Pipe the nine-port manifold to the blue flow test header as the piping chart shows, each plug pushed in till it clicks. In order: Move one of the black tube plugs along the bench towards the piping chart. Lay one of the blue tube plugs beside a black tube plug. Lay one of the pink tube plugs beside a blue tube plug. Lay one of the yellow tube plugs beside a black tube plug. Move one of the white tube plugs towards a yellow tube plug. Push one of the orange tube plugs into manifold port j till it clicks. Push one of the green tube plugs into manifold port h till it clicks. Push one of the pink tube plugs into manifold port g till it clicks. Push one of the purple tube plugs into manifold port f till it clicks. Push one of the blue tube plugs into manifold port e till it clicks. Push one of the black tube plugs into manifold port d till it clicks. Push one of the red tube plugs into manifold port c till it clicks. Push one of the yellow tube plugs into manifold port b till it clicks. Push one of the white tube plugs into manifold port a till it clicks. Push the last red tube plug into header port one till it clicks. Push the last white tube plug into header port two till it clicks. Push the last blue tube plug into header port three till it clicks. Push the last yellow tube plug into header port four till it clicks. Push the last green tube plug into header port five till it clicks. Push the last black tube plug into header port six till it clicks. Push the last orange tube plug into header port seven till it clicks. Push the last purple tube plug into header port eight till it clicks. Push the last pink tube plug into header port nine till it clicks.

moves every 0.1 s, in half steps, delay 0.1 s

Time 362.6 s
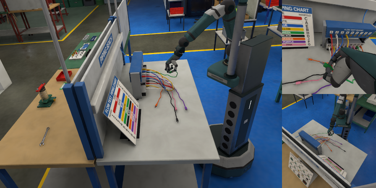C534 R537685593501585448425536556001t518536606i518558608m507545563e634584620

R456502559493534488500
R458502561493534488500
R460502564493532488500
R462502564493534488500
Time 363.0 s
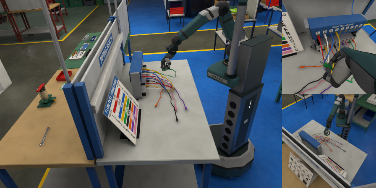C534 R528686605496582444445545570001t518536606i518558608m507545563e626587622

R464502566493534488500
R466502566493534488500
R465500568495534488500
R467500570495534488500
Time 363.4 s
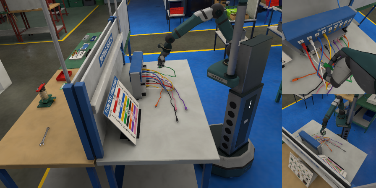C534 R520686618489580441468553579001t518536606i518558608m507545563e619591625

R469502570495532488500
R471502570495534488500
R473504572495534490500
R469512574495534490500
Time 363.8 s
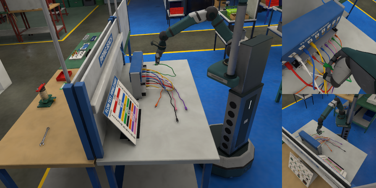C534 R514686632482579442493558581001t518536606i518558608m507545563e611596630

R467524572495532490500
R464540556497524492500
R466550536498516494500
R473548518
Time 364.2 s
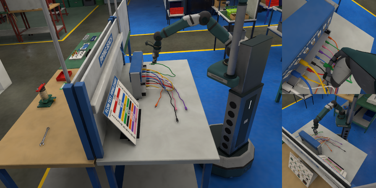C534 R506694644477579443512560579001t518536606i518558608m507545563e601606635

R480536507
R490518501
R498506500
hold
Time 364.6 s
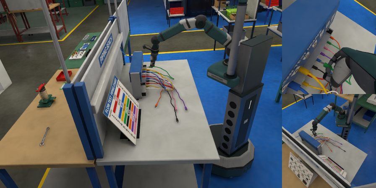C534 R503699645476579443512560579001t518536605i518558608m507545563e598610636

hold
R500500500
R498500500
R490500499502498504500
R478498501501496508500
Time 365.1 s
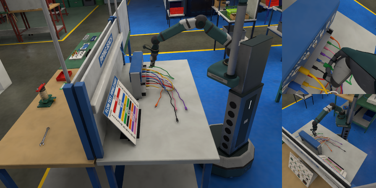C534 R503699645476579443511560579001t518536605i518558608m507545563e598610636

R468498500503494510500
R464500502503494510500
R470500500502496506500
R480498501
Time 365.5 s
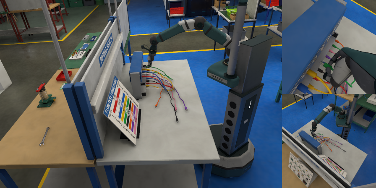C534 R496699645473578444504559580001t518536605i518558608m507545563e595613636

R490500501
hold
hold
hold
hold
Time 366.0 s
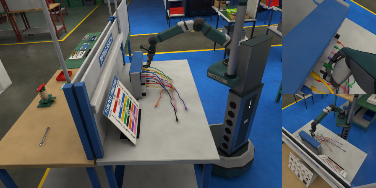C534 R494699645473578444504559580001t518536605i518558608m507545563e594614636

hold
R498498500
R496498500
R494498500
R492500501500498500500
R490500501
